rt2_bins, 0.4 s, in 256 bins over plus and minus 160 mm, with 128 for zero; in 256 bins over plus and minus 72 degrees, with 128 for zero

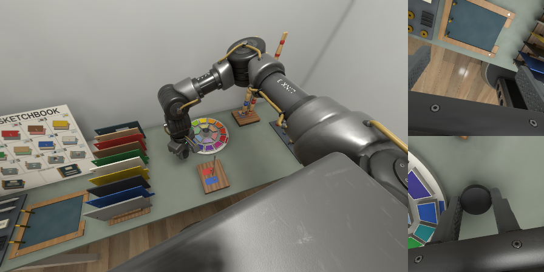R 461 -95 65, 0 0 -100, -53 85 0, 37. L 456 440 310, 0 0 -100, 0 -100 0, 110. Base. Head -25 53. Camera 117 -31 643, 54 -25 -80, -42 -91 0

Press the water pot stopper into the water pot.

0 168 63 141 128 128 128 192 128 128 128 128 128 128 0 128 128 128 128 128
